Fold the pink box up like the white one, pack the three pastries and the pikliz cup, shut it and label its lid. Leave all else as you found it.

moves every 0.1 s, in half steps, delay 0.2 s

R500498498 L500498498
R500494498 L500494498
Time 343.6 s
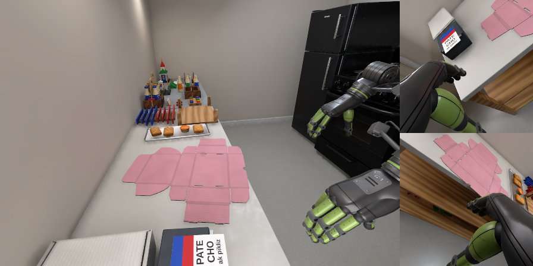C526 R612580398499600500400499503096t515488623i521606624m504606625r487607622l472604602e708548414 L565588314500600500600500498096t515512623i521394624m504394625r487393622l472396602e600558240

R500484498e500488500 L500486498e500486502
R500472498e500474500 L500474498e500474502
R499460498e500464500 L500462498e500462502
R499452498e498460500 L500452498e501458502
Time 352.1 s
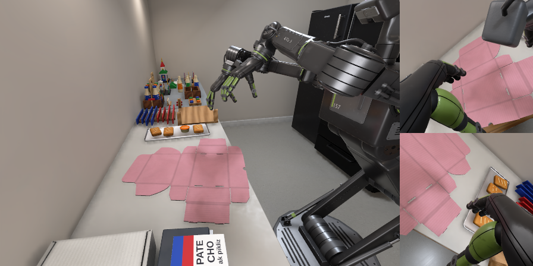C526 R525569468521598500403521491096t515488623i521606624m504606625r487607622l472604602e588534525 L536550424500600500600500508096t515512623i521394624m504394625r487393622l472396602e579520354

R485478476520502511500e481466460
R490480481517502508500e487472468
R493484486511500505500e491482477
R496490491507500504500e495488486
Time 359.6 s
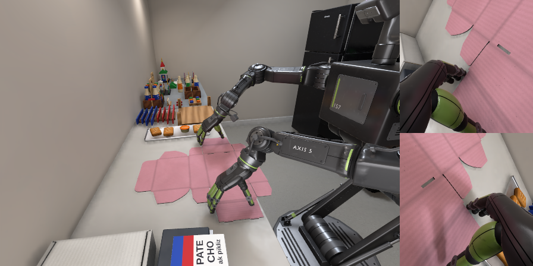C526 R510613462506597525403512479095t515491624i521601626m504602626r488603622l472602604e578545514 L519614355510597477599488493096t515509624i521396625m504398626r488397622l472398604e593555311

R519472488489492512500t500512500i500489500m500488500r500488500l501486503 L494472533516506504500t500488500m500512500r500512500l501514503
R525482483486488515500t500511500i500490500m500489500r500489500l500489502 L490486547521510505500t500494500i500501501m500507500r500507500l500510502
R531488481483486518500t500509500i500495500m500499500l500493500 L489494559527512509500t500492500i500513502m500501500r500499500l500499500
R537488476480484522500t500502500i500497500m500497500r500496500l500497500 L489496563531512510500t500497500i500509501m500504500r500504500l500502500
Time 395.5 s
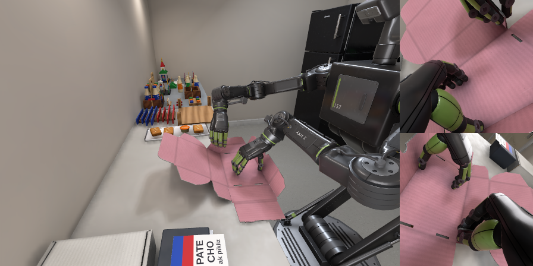C526 R521604434500600500484500401000t515538625i521551626m504554626r487555622l472559609e577567506 L542616400498600500600502501075t515499624i521408625m505409625r488408622l473407608e587570326

Rt506537480i500482491m500490495r501493497
Rt507536480l501497499 L506522499t499488500
Rr502492497l502496499
hold
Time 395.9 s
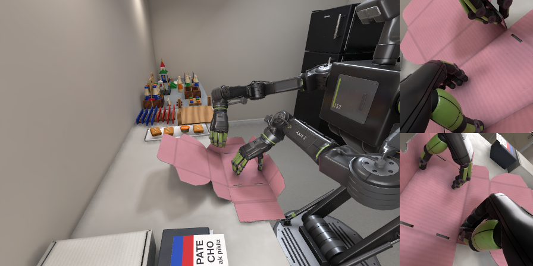C526 R521604434500600500485500401000t514541624i518552625m504554625r487556622l471559610e577567506 L542616400498600500600502501075t515498625i521408625m504409625r488408622l473407608e587570326

hold
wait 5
R510504500501502506500i498483492r501492496l500497499
R519508498502504515500e518502529
R527518498503508521500e523502539
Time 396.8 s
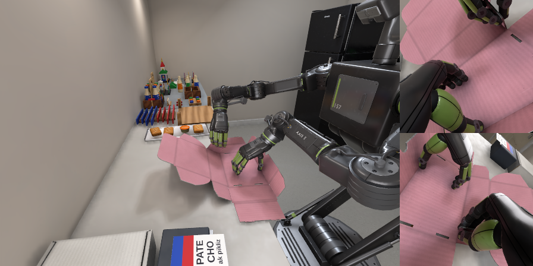C526 R521604434500600500485500401000t515541624i521552625m504554625r488556622l473559609e577567506 L542616400498600500600502501075t514499624i521408625m504409625r488408622l473407608e587570326

R532526497504512524500e526508537 Lt500488500
R532534496506516524500r500494497l499498500
R529538493506520524500
R523542489505524522500 Lt501488500
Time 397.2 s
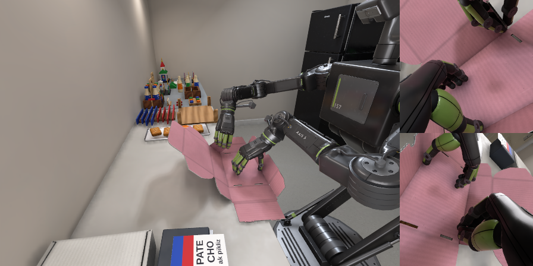C526 R525607433485599503481500402000t515541624i523552625m504554625r488555621l473558609e581568513 L542616400498600500600502501075t514498624i521408625m504408625r488408622l473407608e587570326

R519542488506526518500i496481490r501495498l500497499 Lt501488501m501508500
R514538487506526516500
R509532488507524514500
R508526492504516507500
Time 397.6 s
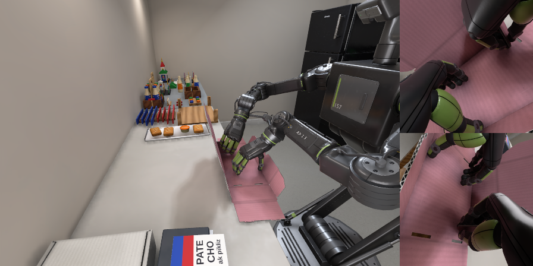C526 R529613431468594512465500406000t515542624i523554626m504554625r487554621l472556609e584572515 L542616400498600500600502501075t514498624i521408625m504408625r488408622l473407608e587570326

R508526494502510500500t506536480i497482491r501497499 Lt502488501
R506526493
R505526495 Lt502489501
R505524497503500497500
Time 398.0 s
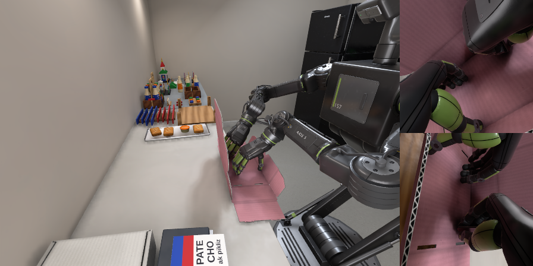C526 R530614430461590519454498411000t513541624i522552625m504554625r488555621l472556609e584576513 L542616400499600500600501501074t514497625i521408625m504409625r488408622l473407608e587570326

Lt503490500m500506501
R505524497501500496500
Lt503491500
R500524498501496496500 L502522500500496498500m500505501
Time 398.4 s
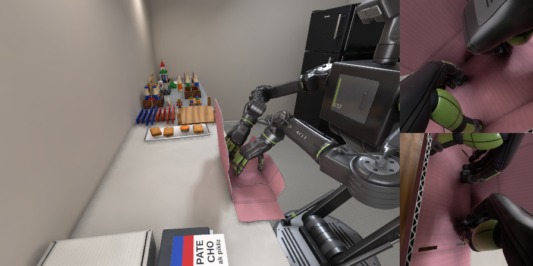C526 R530614430461590519453499412000t512541624i520552625m504554625r488555621l471555609e584576512 L542616400499600500600501501073t514497625i521408625m504410625r488408622l473407608e587570326

R496526499501492496500 L501522502500490498500
R492526500503488497500 L503522505501488496500t505491501
R487526501503486495500 L502522507501486496500m500505501
R481526502503484497500 L500522508501484496500t508493501
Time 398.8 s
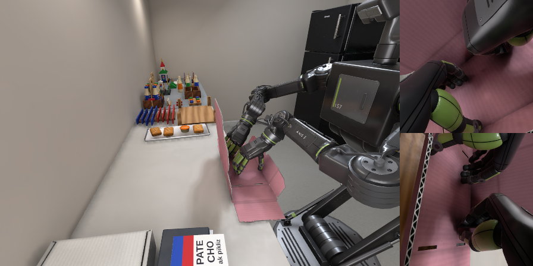C526 R530614430460590518456498410000t512541624i520552625m504553625r488554621l472555608e584576513 L542616400498600500600502504073t511497624i521408625m504409625r488408622l473407608e587571327

R477526502501482496500 L500522510501482496500t509494501
R478526505501482496500 L501522513501482496500t510495501
R480526505503484497500 L503522513501484496500t511497500
R483526504502488499500 L503522513500486498500t512498500
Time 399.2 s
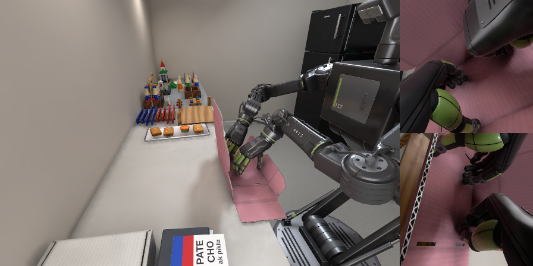C526 R527614429459590514466499406000t513541624i520553625m504553624r488553620l472554608e583574514 L542616401499600500599501515071t510494624i521408625m504407626r488408622l473407608e585572331

R484526504502490499500 L501522511500488498500t513500500m500508500
L502522509t513502501
Lt513503501
Lt514504500
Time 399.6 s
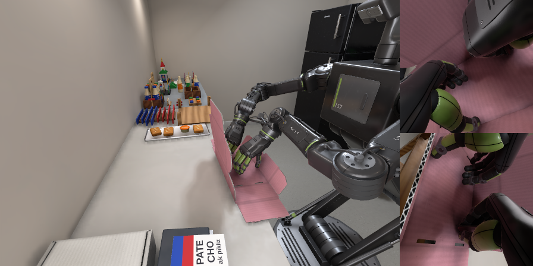C526 R525614429457590510475499403000t514542624i520553625m504553624r488553620l472554608e583572514 L542616403498600499597502524069t512492624i521408625m504408626r488408622l473407608e584573335

Lt514506500m500504500
R493526504501498496500 L503522505500498498500t514507500
R493526504501496496500 L507520504500494498500t513507500m500503500
R493526504503492497500 L511518505500492498500t513508499m500502500
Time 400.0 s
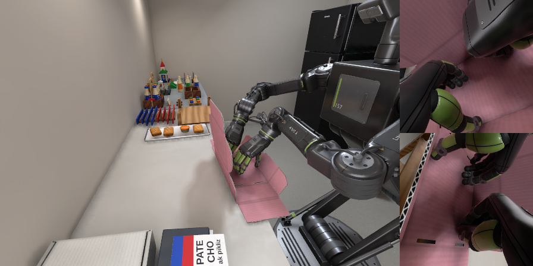C526 R525614429457590509476499403000t514542624i520553625m504553624r488553620l472554608e583572515 L542616403499600500597501525068t514492624i521408625m504411625r488408622l473407608e584573335

R495526505503490497500 L513518507500490498500t512509499
R494526507503488497500 L514518510500486498500t510510499m500499500
R495526505503488497500 L514518512500488498500t508511499m499499501
R497528505502492499500 L512518511500490498500t507511499m499498501
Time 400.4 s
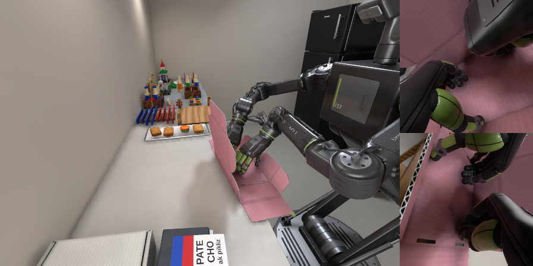C526 R524614429457590507481498402000t514542624i520554625m504553624r488553620l472554608e583571515 L543616403499600500596501529068t519493624i521408625m505412625r488408622l473407608e583574336

R497528505502496499500 Lt506512499
L507518506t505512499m499497501
Lt505513499
Lt504514499m499497501
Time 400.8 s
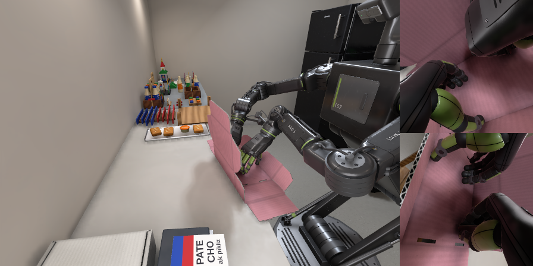C526 R524614429457590504487498401000t514542624i520554625m504553624r488553620l472554608e583571516 L544616404499600500593501536068t519492625i521408625m504411625r488408622l473407608e583575339

Lt503515499
L505518505499500498500t503516498m499496501
Lt502517498e514538512
Lt502518498m499495501e525566516
